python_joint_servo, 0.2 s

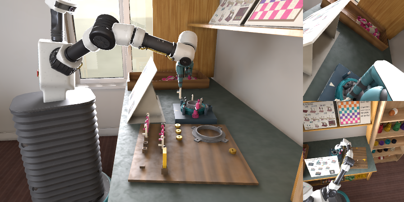R joints -28 126 65 -4 70 83, 518 -435 201, 1 2 -100, 47 88 2, 0, tips 15 36 125, 17 51 125, 6 45 63, -11 43 56, -22 41 51. Torso joints 237. Base. Camera -6 -1277 477, 38 86 -34, 91 -41 -2
arm.servo_j([-0.497, 2.198, 1.143, -0.062, 1.223, 1.446])
arm.gripper.move(0.000)
arm.move_thumb(0.015, 0.036, 0.125)
arm.move_index(0.017, 0.051, 0.125)
arm.move_middle(0.006, 0.045, 0.063)
arm.move_ring(-0.011, 0.043, 0.056)
arm.move_little(-0.022, 0.041, 0.051)
torso.move(0.237)
base.move(0.000, 0.000, 0.000)

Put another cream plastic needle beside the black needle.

arm.servo_j([-0.496, 2.197, 1.143, -0.062, 1.223, 1.445])
arm.move_thumb(0.018, 0.051, 0.120)
arm.move_index(0.018, 0.044, 0.122)
arm.move_ring(-0.010, 0.043, 0.056)
base.move(-0.020, -0.031, 0.052)
